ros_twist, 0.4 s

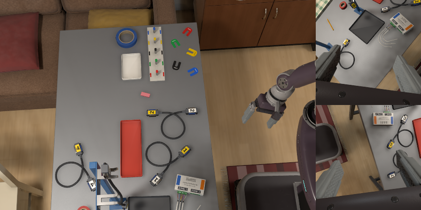R 304 -164 407, 32 29 -90, 95 -9 30, 94. L 422 249 408, 60 -32 -73, -76 -51 -40, 94. Base. Camera 655 372 1781, 1 -41 -91, -100 2 -2

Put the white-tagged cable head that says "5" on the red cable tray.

right_twist: {linear: {x: -0.006, y: -0.005, z: 0.001}, angular: {x: 0.00, y: -0.01, z: 0.00}}
right_gripper: {position: 0.094}
left_twist: {linear: {x: -0.007, y: -0.005, z: 0.003}, angular: {x: 0.00, y: -0.01, z: 0.00}}
left_gripper: {position: 0.094}
cmd_vel: {linear: {x: 0.104, y: 0.053}, angular: {z: 0.000}}
